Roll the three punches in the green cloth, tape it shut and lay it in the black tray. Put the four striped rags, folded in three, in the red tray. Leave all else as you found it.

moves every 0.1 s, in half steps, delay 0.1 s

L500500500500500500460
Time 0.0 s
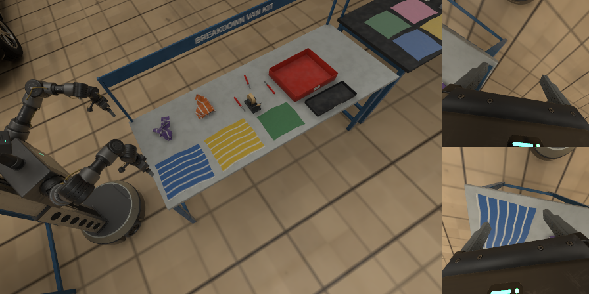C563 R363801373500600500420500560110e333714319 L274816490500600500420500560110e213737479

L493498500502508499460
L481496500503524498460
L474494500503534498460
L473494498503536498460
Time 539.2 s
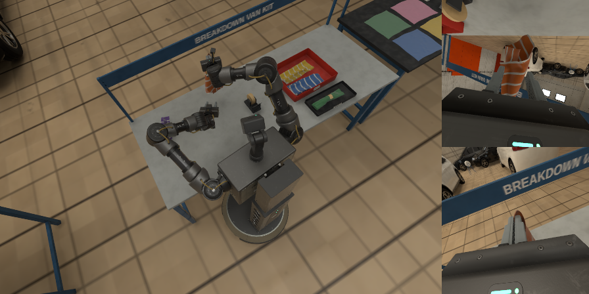C563 R460739521476534591597500525002e534700449 L459792479507538592400500508045e400738393

hold
hold
hold
hold
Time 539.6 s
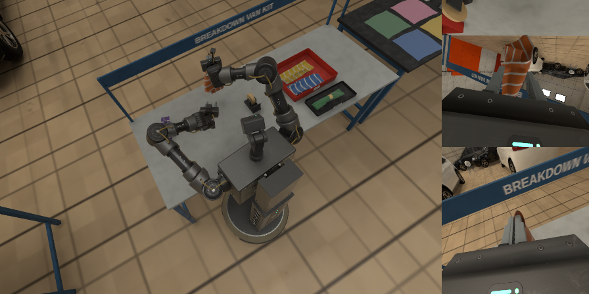C563 R460739521476534591597500525002e534700449 L459792479507538592400500508045e400738393

hold
hold
hold
hold
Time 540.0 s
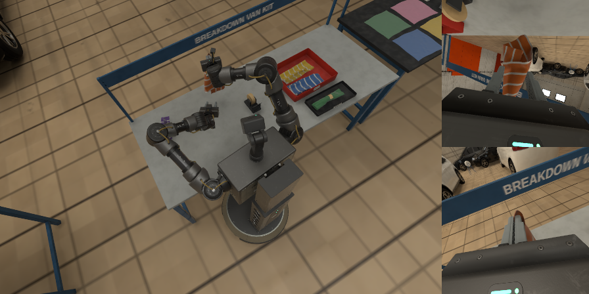C563 R460739521476534591597500525002e534700449 L459792479507538592400500508045e400738393

hold
hold
hold
hold
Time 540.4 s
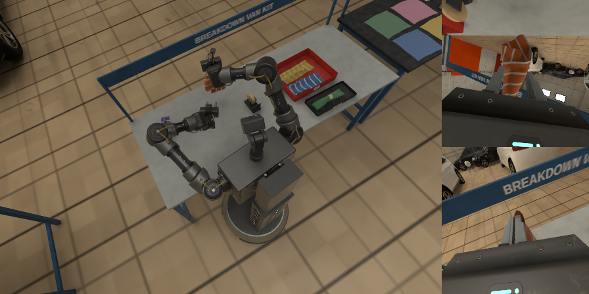C563 R460739521476534591597500525002e534700449 L459792479507538592400500508045e400738393

hold
hold
hold
hold
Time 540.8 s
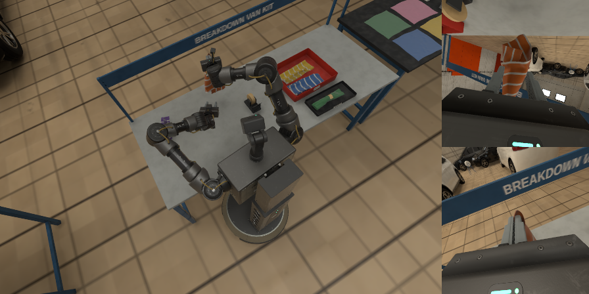C563 R460739521476534591597500525002e534700449 L459792479507538592400500508045e400738393

hold
hold
hold
hold
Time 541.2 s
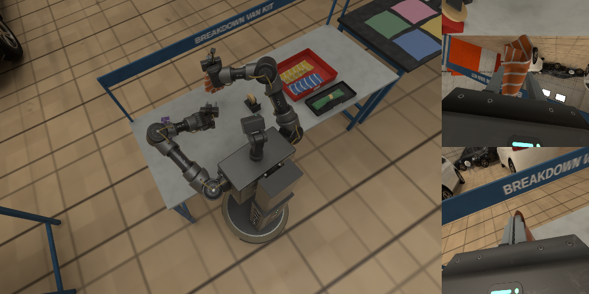C563 R460739521476534591597500525002e534700449 L459792479507538592400500508045e400738393

hold
hold
hold
hold
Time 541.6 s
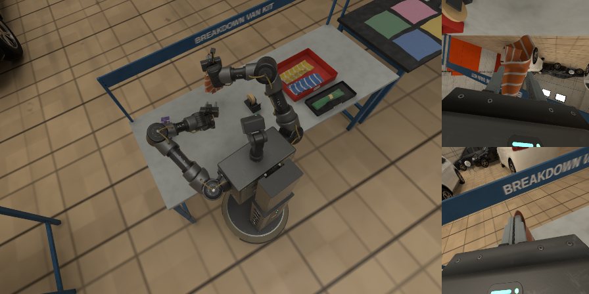C563 R460739521476534591597500525002e534700449 L459792479507538592400500508045e400738393

hold
hold
hold
hold
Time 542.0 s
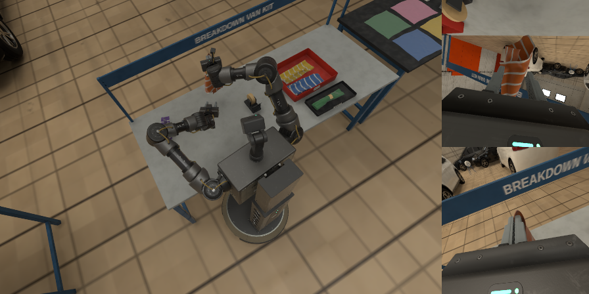C563 R460739521476534591597500525002e534700449 L459792479507538592400500508045e400738393

hold
hold
hold
hold
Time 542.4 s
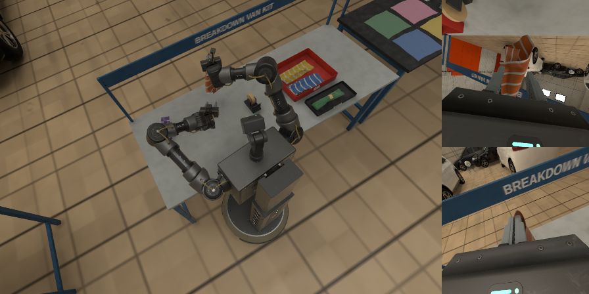C563 R460739521476534591597500525002e534700449 L459792479507538592400500508045e400738393

hold
hold
hold
hold
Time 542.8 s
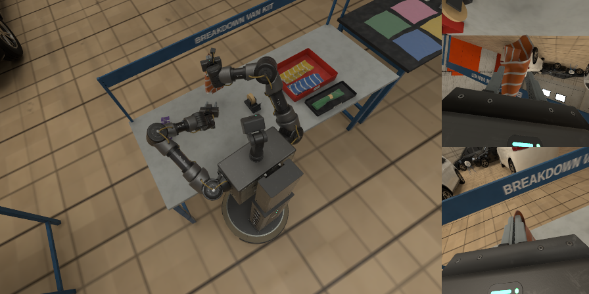C563 R460739521476534591597500525002e534700449 L459792479507538592400500508045e400738393

hold
hold
hold
hold
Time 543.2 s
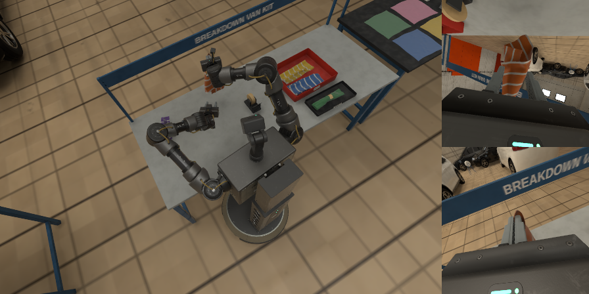C563 R460739521476534591597500525002e534700449 L459792479507538592400500508045e400738393

hold
hold
hold
hold
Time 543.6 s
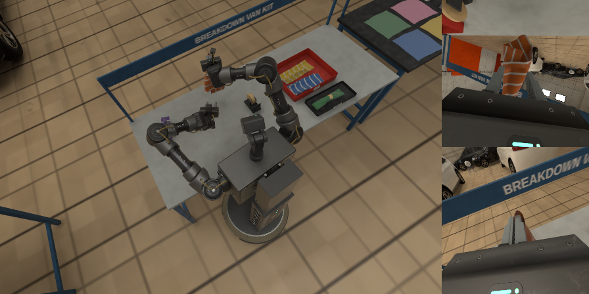C563 R460739521476534591597500525002e534700449 L459792479507538592400500508045e400738393

hold
hold
hold
hold
L508496509501498502500
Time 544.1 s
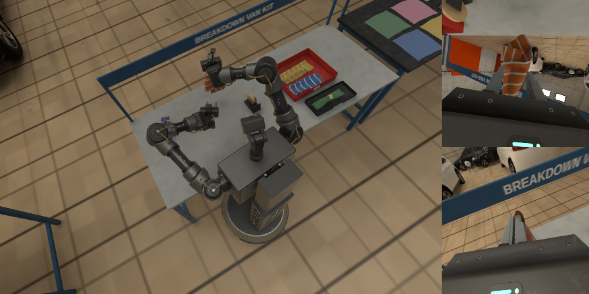C563 R460739521476534591597500525002e534700449 L459792479507538592400500508045e400738393

L517490522501494502500
L527486535500492504500e564466537
L534486542499490506500e580462543
L535484544500488507500e586468545
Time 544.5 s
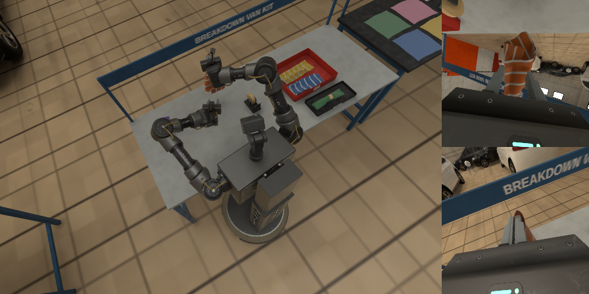C563 R460739521476534591597500525002e534700449 L463790484503537593400497504045e407734397

L533488543500486507500e581478541
L527488542500488507500e578484536
L523490540499488506500
L518492536500488507500e556506531
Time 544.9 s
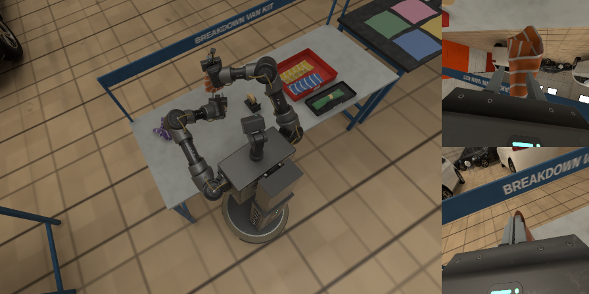C563 R460739521476534591597500525002e534700449 L469788494493538592400493495045e423729406

L514494534500486507500e545522533
L507496533500486507500e538526530
L502498529500488504500e533522526
L497500525499486503500e531520523
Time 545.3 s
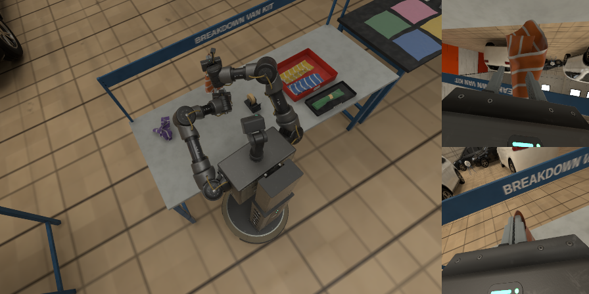C563 R460739521476534591597500525002e534700449 L472787501482538591402488486045e433732412

L495500522501484502500e530520521
L494506523501484502500
L494506523500484500500
L491508523500484500500
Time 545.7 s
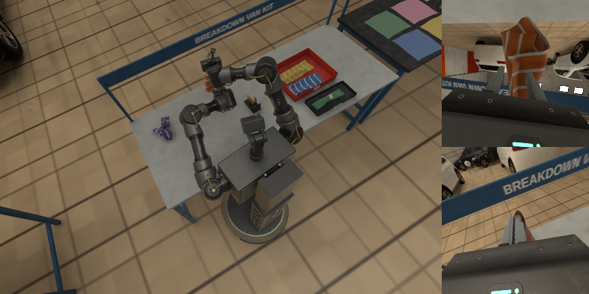C563 R460739521476534591597500525002e534700449 L471788506472537588404487475045e440736417

L490510521500484500500
L490512521500484500500e528528518
L489512519500486500500e525530517
L489512516501488502500
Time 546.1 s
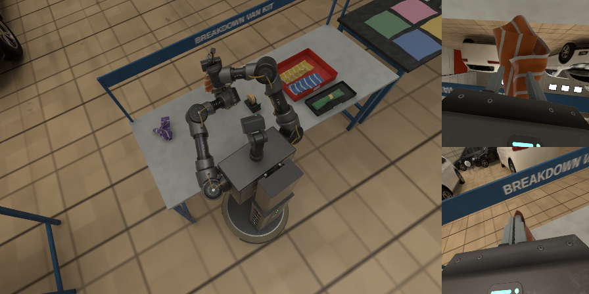C563 R460739521476534591597500525002e534700449 L469790511462538584407487464045e447741420

L492510510501490502500
L496504505
hold
hold
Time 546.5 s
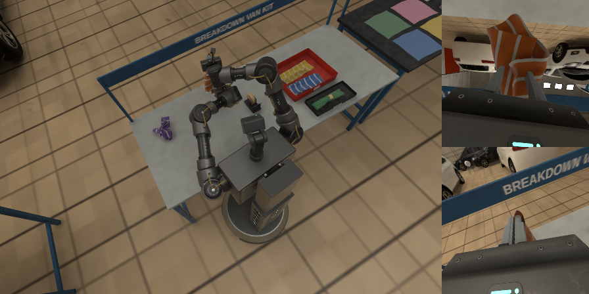C563 R460739521476534591597500525002e534700449 L467791513457537582410487459045e451744422

hold
L500500500500500500460
L502500499500500500460
L502500499500500500460
hold
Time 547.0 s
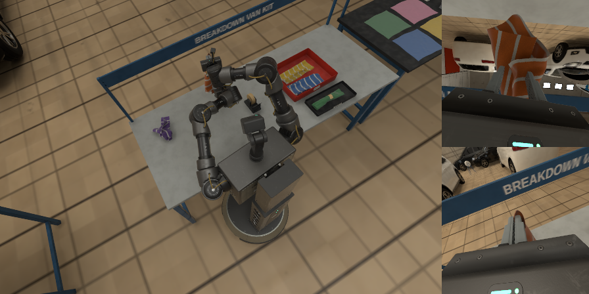C563 R460739521476534591597500525002e534700449 L467792513457537582410487459045e451744422

hold
hold
hold
L499498498500500500461
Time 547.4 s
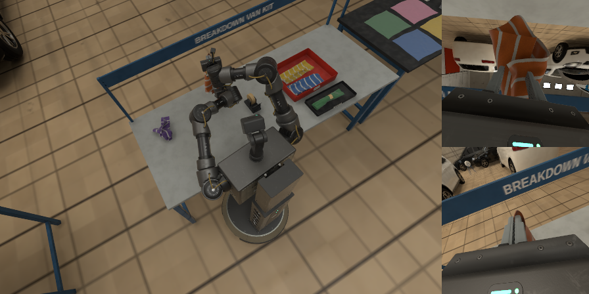C563 R460739521476534591597500525002e534700449 L467792513457537582410487459039e451744422

hold
hold
L500500500
hold
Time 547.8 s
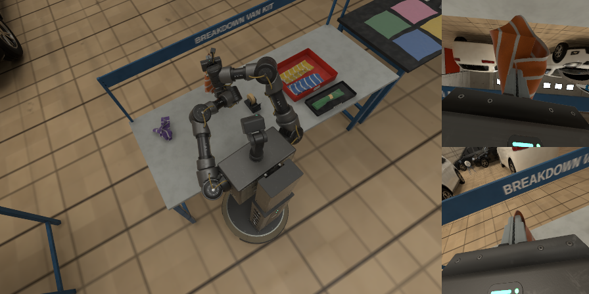C563 R460739521476534591597500525002e534700449 L467791513457537582410487459002e451744422

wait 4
R502496499499500503500 L496498493498502501500
R503494498494502506500 L490494488496504505500
R507492496492502510500 L483490478492504510500
R507492493490504514500 L479488471489506512500
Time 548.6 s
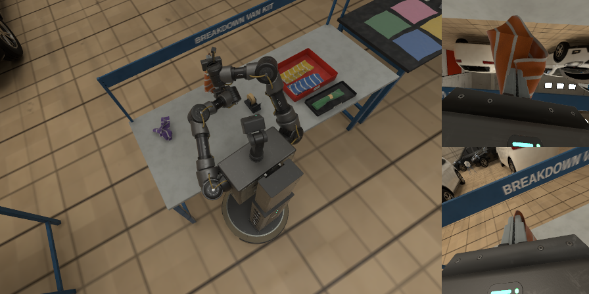C563 R460738521476536590597504524002e535700449 L466791511458538582409484461002e449743422

R512490492488506518500 L476484466485508514500
R512490492486506519500 L472482464485508517500e478458476
R513492494486506519500 L472480464485508517500e486446471
R513492494485506521500 L471480462485508517500e490440466
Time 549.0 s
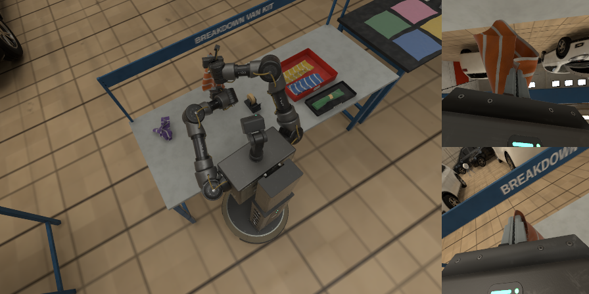C563 R462736520475541588596518519002e539699451 L460787504458541581410470468002e444737418

R512494492485506521500 L473478462484508515500e491442463
R511496491485506521500 L472476464485508517500e493442459
R511496491486506519500 L473476465485508517500e496446460
R511496491486506519500 L472476464485508517500e488454463
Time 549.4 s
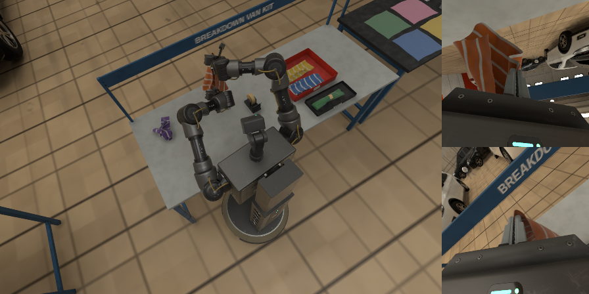C563 R465735518472546584593534512002e543698453 L455783496458545579413457478002e442725410

R510498489487506520500 L473474465484508515500e482462464
R510500489487506520500 L471472466484508515500e487460461
R510502489484506520500 L472470468485508517500e496454457
R511502488484506520500 L474470467485508517500e495460458
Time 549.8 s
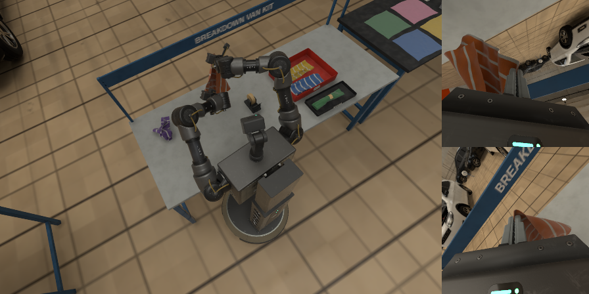C563 R467735516469550581588548504002e548698455 L449777489457549576417445488002e439716402

R511502488486506519500 L477470467485508517500e490468462
R509502487487506520500 L475468469485508517500
R506504487485508521500 L473466470485508517500
R505506485484506520500 L476466470485508517500
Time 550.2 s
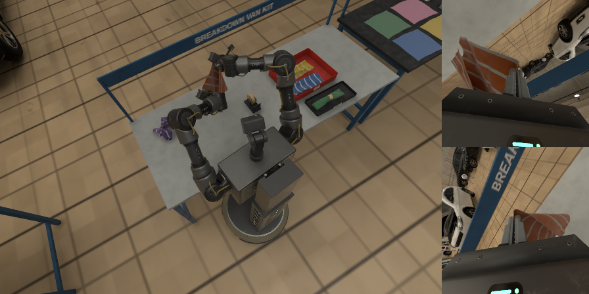C563 R469736513465554577580560495002e553698457 L444771482455551573424435500002e437708394

R506506484486506519500 L477466472485508517500
R506508484486506519500 L477466472485508517500
R505508482486506519500 L480464473485508517500
R504508481484506520500 L480464473485508517500
